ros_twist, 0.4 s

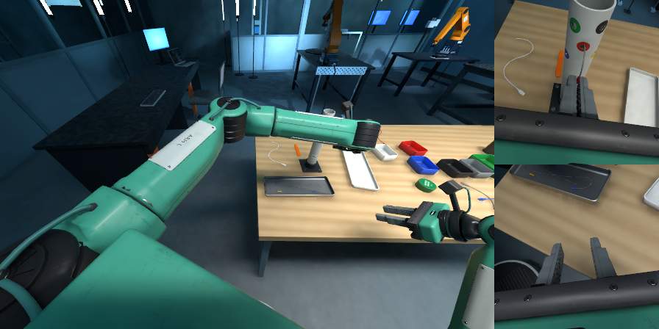R 547 -235 140, 37 63 -68, 86 -51 0, 37. L 775 -24 225, 77 32 -55, 39 -92 0, 3. Base. Camera 131 34 595, 66 31 -69, 42 -91 0

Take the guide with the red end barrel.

right_twist: {linear: {x: -0.001, y: -0.001, z: 0.000}, angular: {x: 0.00, y: 0.00, z: 0.00}}
right_gripper: {position: 0.037}
left_twist: {linear: {x: -0.046, y: -0.017, z: 0.195}, angular: {x: -0.03, y: 0.06, z: -0.15}}
left_gripper: {position: 0.000}
cmd_vel: {linear: {x: 0.000, y: 0.000}, angular: {z: 0.000}}
